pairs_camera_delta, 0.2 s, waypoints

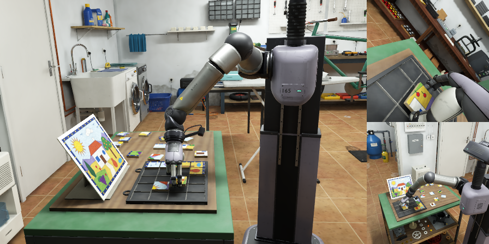R -16 175 934, 3 96 27, -9 27 -96, 46, tips 13 9 105, 20 67 106, 6 67 105, -8 36 47. Base. Camera 1266, -4 -96 -27

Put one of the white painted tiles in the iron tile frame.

position x=+0 y=+1 z=-1 rotation rx=-0.4 ry=-0.6 rz=+0.0 grip=-14 thumb thumb_x=+1 thumb_y=+12 thumb_z=-1 index index_x=+0 index_y=-6 index_z=-1 middle middle_x=+0 middle_y=-6 middle_z=-1 ring ring_x=+0 ring_y=-1 ring_z=+1 | base forward=+0 left=+0 turn_left=+0.1
